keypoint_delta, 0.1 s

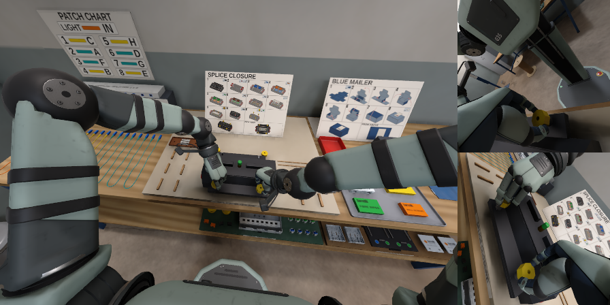R 111 480 256, 0 100 -1, -38 1 92, 12, tips 13 22 104, 12 57 105, 6 36 57, -9 34 51. L -48 482 275, 0 100 1, -52 -1 85, 12, tips 12 -23 104, 13 -58 105, 5 -37 57, -8 -34 51. Base. Head 6 49. Camera 585, 0 75 66, 100 0 0

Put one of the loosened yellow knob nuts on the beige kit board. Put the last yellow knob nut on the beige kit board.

R500502500503499516498499484t500513497i503485496m500500498r500500498 L500499501500500484499500515t502488497i502512497m500500498r500500498 B500500500
